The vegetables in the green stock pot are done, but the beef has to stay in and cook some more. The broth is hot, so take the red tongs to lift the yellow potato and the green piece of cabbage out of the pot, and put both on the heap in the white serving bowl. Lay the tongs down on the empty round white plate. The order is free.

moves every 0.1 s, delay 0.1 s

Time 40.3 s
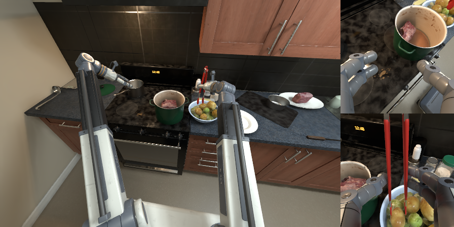C543 R556602432482541589598495522025t500479646i512521647m488522647e564583352 L434600428560570538560492420060t500539645i512462647m488462647e407565384

Rm500498500
R501498499
hold
hold
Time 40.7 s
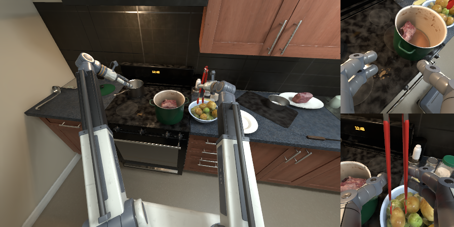C543 R556602432482541589598495522026t500479646i512521647m488522647e564583353 L434600428560570538560492420060t500539645i512462647m488462647e407565384

R501498499
hold
hold
hold
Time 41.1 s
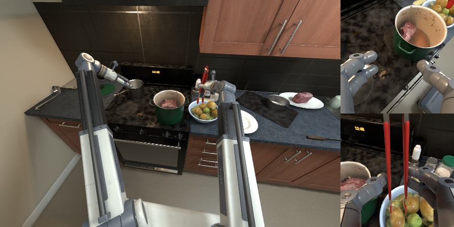C543 R557602432482541589598495522026t500479646i512521647m488522647e565583353 L434600428560570538560492420060t500539645i512462647m488462647e407565384

R505499497498497499500t500508497i500493498m500495498
R511499496496494497500t500514495i500489496m500491497
R518498494493491495500t500520492i500484495m500486496
R521498493491488495500t500517493
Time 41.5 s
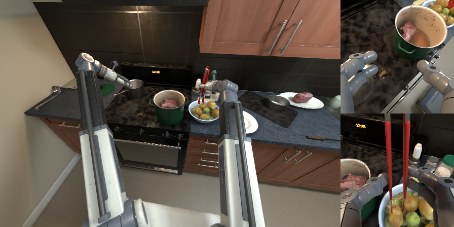C543 R559602431479545587596493527017t500484645i512517646m488518646e570581354 L434600428560570538560492420060t500539645i512462647m488462647e407565384

R524498492490486494500t500512495i500487496m500491497
R525499491489486493500t500510496i500488496m500492498
R525499491489486493500
R525499492489485493500t500511496
